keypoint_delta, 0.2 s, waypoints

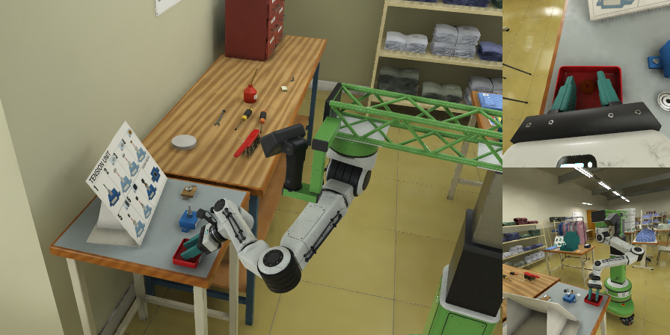R -185 1147 1252, -78 63 5, 6 0 100, 40. Base. Camera 1171, 1 54 84, 100 -3 0

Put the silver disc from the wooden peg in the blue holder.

R499466505495499506503499518
